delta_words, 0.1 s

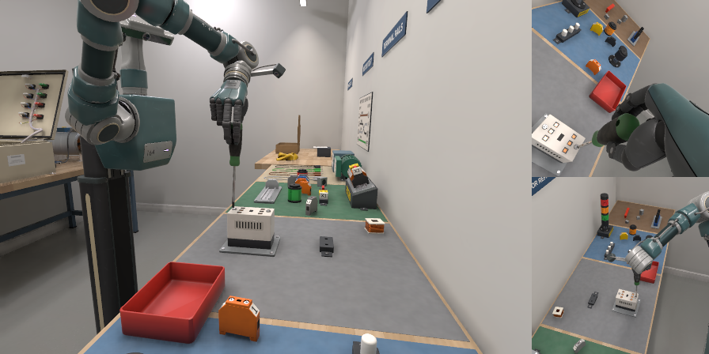R -72 43 692, -5 100 -3, -11 -3 -99, 24, tips 14 27 124, 24 67 125, 6 65 125, -10 43 56, -22 42 51. Base. Camera 302, 0 19 98, 100 0 0

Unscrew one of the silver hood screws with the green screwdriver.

R left 1 down 4 ccw 28 close 15t502523492i498485495m500491497r500500500l500500500 B500500500
